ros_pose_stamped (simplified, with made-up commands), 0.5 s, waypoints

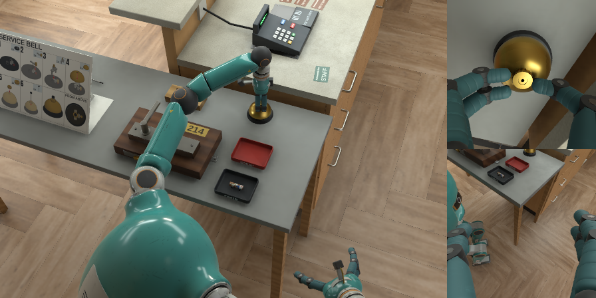R 344 -323 271, 28 78 -56, 96 -26 11, 126, tips 0 -75 146, 12 74 147, -12 74 147. L 643 385 57, 0 -1 -100, 59 81 0, 23, tips 0 21 130, 12 -20 131, -12 -19 130. Base. Camera -147 -720 1520, 30 54 -79, 84 -54 -5
right_pose: {position: {x: 0.3439, y: -0.3229, z: 0.2711}, orientation: {x: -0.684, y: -0.557, z: -0.402, w: 0.245}}
right_gripper: {position: 0.1261}
right_thumb: {thumb_x: 0.0000, thumb_y: -0.0749, thumb_z: 0.1456}
right_index: {index_x: 0.0115, index_y: 0.0736, index_z: 0.1467}
right_middle: {middle_x: -0.0115, middle_y: 0.0736, middle_z: 0.1467}
left_pose: {position: {x: 0.6432, y: 0.3847, z: 0.0570}, orientation: {x: 0.312, y: 0.950, z: -0.003, w: 0.003}}
left_gripper: {position: 0.0235}
left_thumb: {thumb_x: 0.0000, thumb_y: 0.0208, thumb_z: 0.1299}
left_index: {index_x: 0.0115, index_y: -0.0202, index_z: 0.1310}
left_middle: {middle_x: -0.0115, middle_y: -0.0193, middle_z: 0.1302}
base: {forward: 0.0000, left: 0.0000, turn_left: 0.000}

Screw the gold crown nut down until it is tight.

right_pose: {position: {x: 0.3437, y: -0.3222, z: 0.2713}, orientation: {x: -0.684, y: -0.557, z: -0.402, w: 0.245}}
left_pose: {position: {x: 0.6433, y: 0.3896, z: 0.0569}, orientation: {x: -0.247, y: 0.969, z: -0.005, w: 0.004}}
left_gripper: {position: 0.0223}
left_thumb: {thumb_x: 0.0000, thumb_y: 0.0214, thumb_z: 0.1289}
left_index: {index_x: 0.0115, index_y: -0.0201, index_z: 0.1310}
left_middle: {middle_x: -0.0115, middle_y: -0.0194, middle_z: 0.1301}
